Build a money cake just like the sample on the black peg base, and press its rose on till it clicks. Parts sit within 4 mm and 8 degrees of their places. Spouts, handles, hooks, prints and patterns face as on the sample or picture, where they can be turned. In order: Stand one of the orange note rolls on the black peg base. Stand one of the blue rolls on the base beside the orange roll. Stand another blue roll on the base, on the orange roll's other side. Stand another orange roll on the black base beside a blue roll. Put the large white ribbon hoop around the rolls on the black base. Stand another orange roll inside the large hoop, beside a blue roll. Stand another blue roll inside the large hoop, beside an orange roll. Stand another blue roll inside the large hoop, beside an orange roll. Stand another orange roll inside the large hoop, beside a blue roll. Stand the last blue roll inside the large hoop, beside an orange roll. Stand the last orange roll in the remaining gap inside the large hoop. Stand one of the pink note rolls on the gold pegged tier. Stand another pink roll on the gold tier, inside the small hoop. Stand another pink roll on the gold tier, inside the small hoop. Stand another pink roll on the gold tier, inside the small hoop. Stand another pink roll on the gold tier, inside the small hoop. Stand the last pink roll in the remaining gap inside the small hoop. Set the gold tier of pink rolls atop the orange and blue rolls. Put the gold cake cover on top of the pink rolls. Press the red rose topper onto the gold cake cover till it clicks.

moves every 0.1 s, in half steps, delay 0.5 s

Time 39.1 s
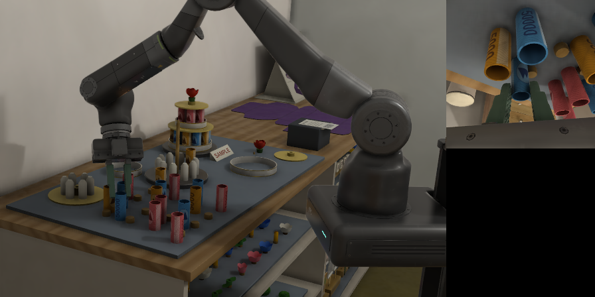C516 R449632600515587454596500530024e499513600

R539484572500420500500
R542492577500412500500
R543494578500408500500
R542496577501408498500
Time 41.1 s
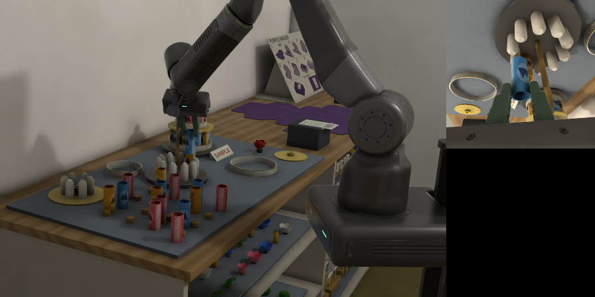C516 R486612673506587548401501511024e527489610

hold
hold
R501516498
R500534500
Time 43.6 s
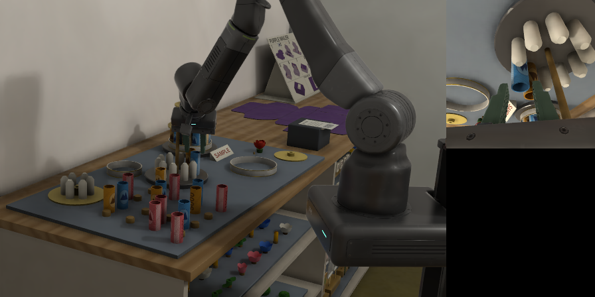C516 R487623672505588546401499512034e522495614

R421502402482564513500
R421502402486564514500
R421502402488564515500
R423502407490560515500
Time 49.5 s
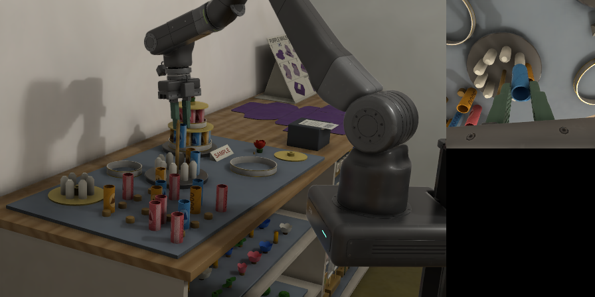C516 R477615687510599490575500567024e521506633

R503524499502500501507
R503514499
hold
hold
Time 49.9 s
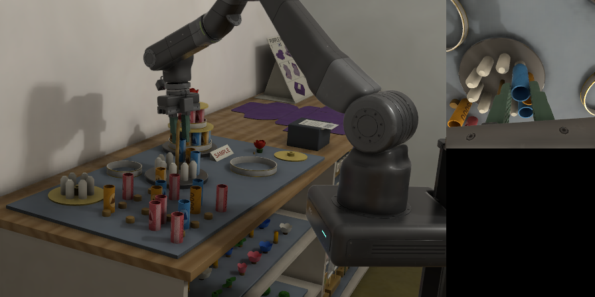C516 R477624687510599490575500567024e518510635

hold
hold
R503476497
R511454493500502500504
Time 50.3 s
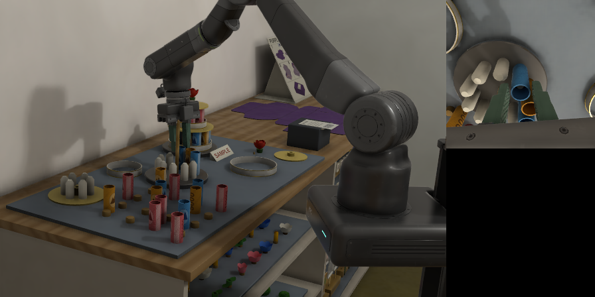C516 R477629687510599490575499567031e517513636

R541452481498508499500
R572464467498516499500
R583480443498524499500
R575494419496530499500
R547504398496532499500
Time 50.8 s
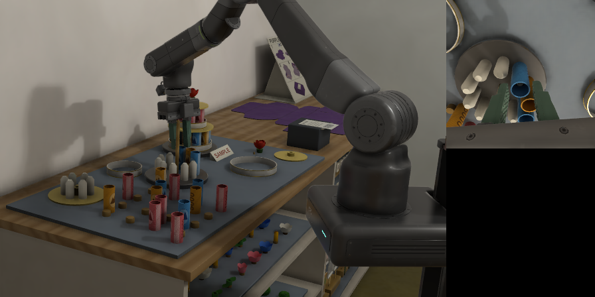C516 R478624686510599490575499566031e519510634

R517508387496532499500
R498508380494532498500
R490508379494532498500
R488508378496532499500
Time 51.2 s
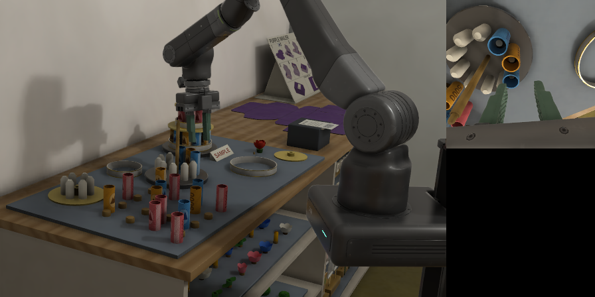C516 R492619678508599487583500555035e526500631

R487508380496530499500
R489508381496530500500
R489508385496528500500
R492506407496520500500
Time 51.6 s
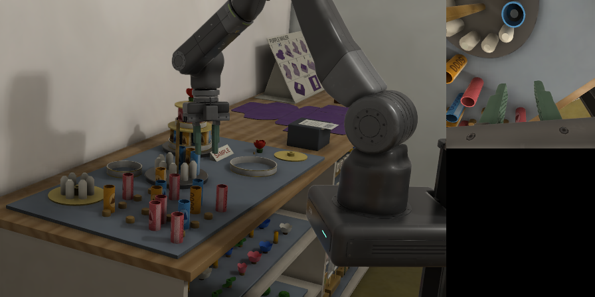C516 R495622650506598482595500531035e529491617

R493504433497514501500
R497500467
R500498489
hold
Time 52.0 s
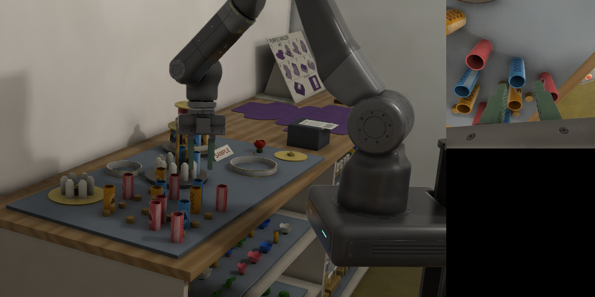C516 R492624624502598479600500509035e528487605

hold
R503500499
hold
R501508498
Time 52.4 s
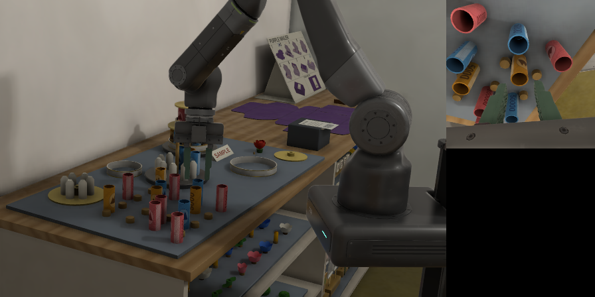C516 R491624616500598478600500502035e528486600

R500524500
R500534500
R500534500500500500500
R503524499
hold
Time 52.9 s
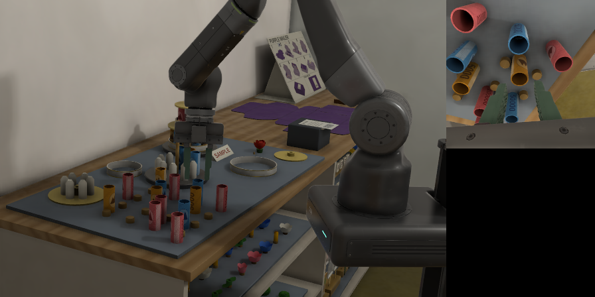C516 R491625616500598478600500502035e527487600

R503500499
hold
R501498498500500500486
hold
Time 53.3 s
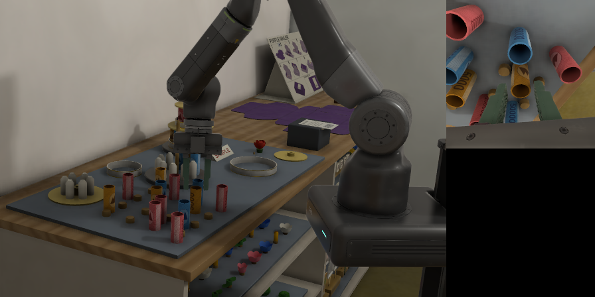C516 R491632616501598478600500503035e522491602

hold
hold
hold
hold
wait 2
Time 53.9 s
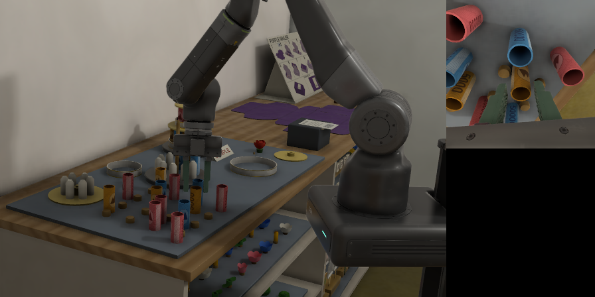C516 R491632616501598478600500503034e522491602

R503476499
R503452499500498500500
R502442501500486500500
R501442503500470500500
R500444513500446500500
R499450525500426500500
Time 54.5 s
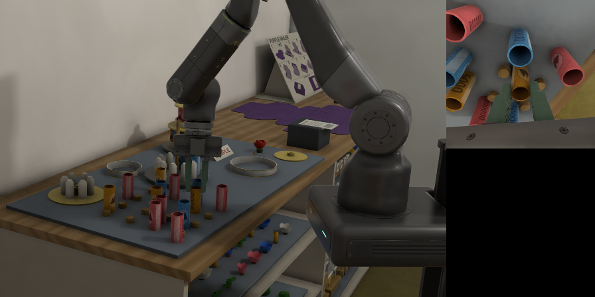C516 R491632616501598478600500503024e522491602

R498462540500412500500
R498474551500404500500
R499486555501400498500
R498494557501400498500
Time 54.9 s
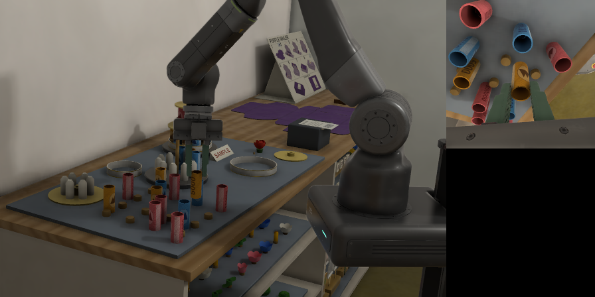C516 R491620616504597478598500519024e531484599

R498498557500400500500
R497498559500400500500
R497500559502398501500
R496500556502398501500
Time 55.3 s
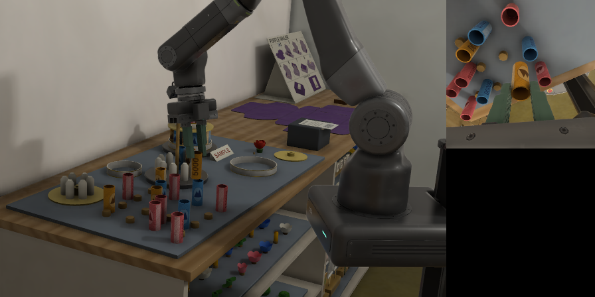C516 R490612626517597485565500576024e530485600

R498498557500400500500
R498498557500400500500
R497498559500400500500
R498496557502402501500
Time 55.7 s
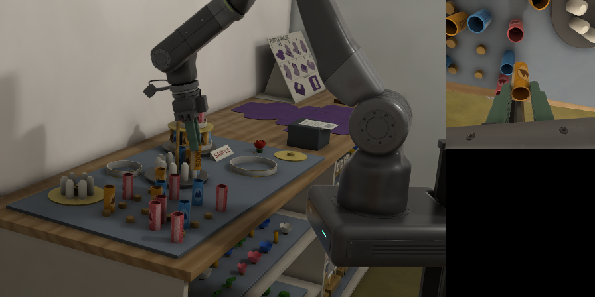C516 R489612639523597501495500600024e528487602

R500498558502410501500
R498498557502424501500
R497498554500448500500
R498498546500470500500
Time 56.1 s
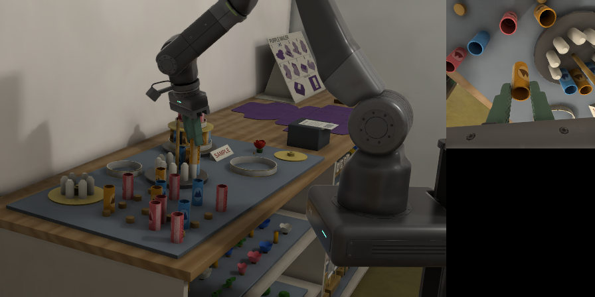C516 R488612651516597516428500569024e529487605

R499498525500486500500
R502498507
R503498499502500501500
hold
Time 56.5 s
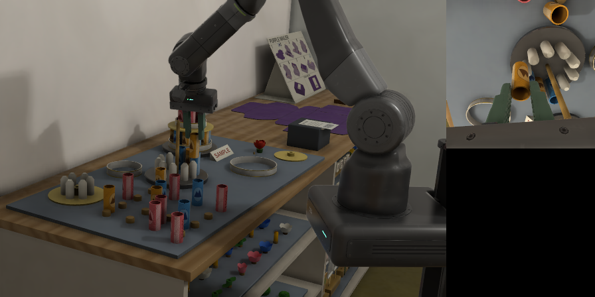C516 R487612664504597522401500515024e531487610

hold
R501514498
R501532498
R501546498
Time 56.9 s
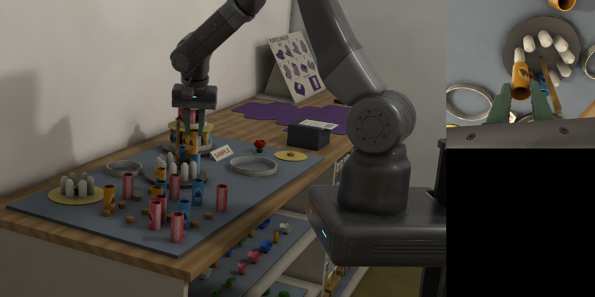C516 R486612669501597522400500506024e531488612

R501548498
R503544499
R503534499
R501528498
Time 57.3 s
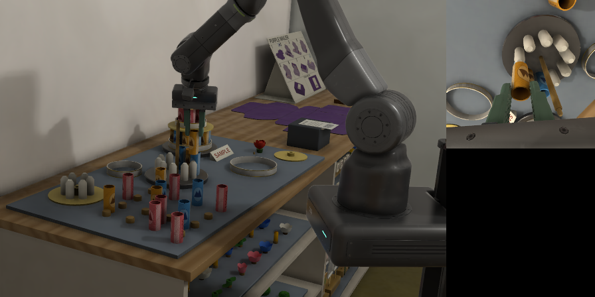C516 R486613669501597523400500506024e531488612

R501524498500498500507
R501514498
hold
hold
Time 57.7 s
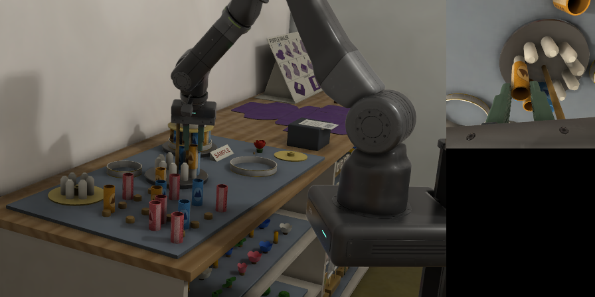C516 R486624669501597523400500506024e524494616

hold
hold
R503476499
R503454499500502500500
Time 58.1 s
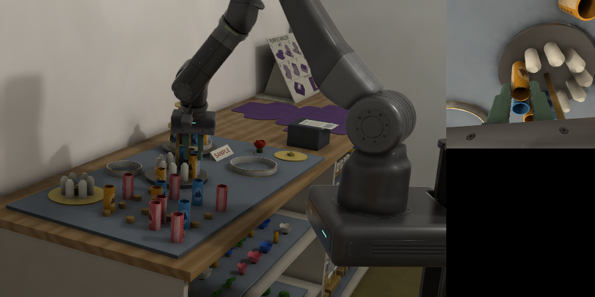C516 R486629669501597523400500505024e522496618

R503444499500508500500
R503446499498518499485
R507448503497536501500
R514454509495554502500
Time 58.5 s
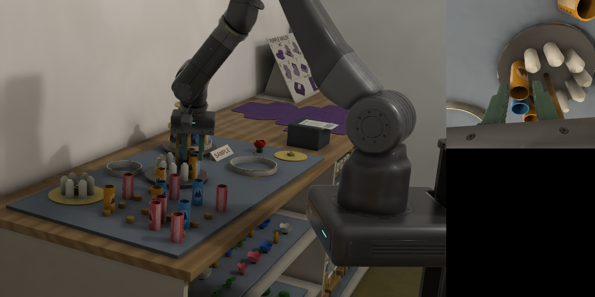C516 R486628669501597523400500505031e522496617

R525472518495570502500
R531492526494582504500
R534512530494586504500
R534524530494586504500
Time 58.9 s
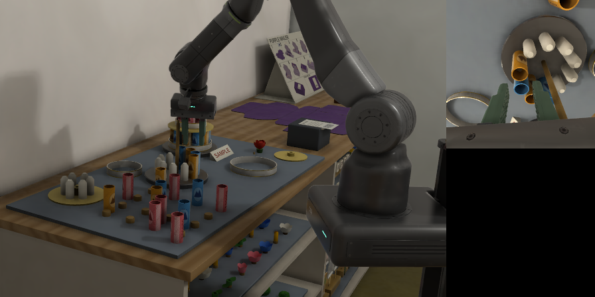C516 R486617669504598522401500515031e527491614

R534528528495586507500
R533528527497588507500
R533528527499588508500
R533528527499586508500
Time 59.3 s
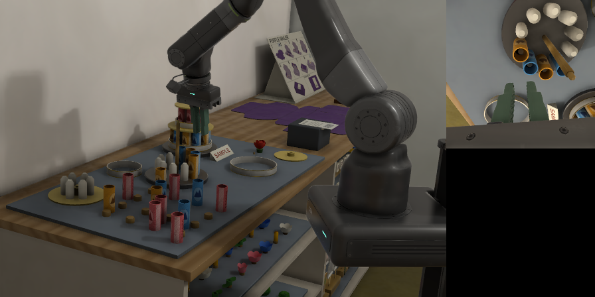C516 R492613675511599512429500571016e530491619

R533528525502586507500
R533528527502588507500
R531530526504588508500
R533530527504586506500
